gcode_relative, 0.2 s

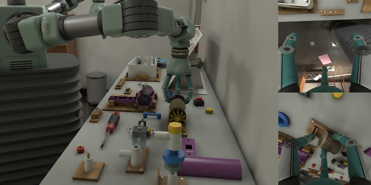R 534 -288 67, 0 0 -100, -47 -88 0, 54, tips 0 -38 147, 30 15 150, -29 15 150. L 382 243 244, 0 0 -100, 0 -100 0, 142, tips 0 82 147, 71 -41 147, -71 -41 147. Base. Camera 47 -1136 396, 35 88 -31, 93 -37 1

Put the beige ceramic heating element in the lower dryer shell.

T1 G91 G1 X-1.4 Y0.7 Z37.8 A0.0 B0.0 C0.0 S38.7
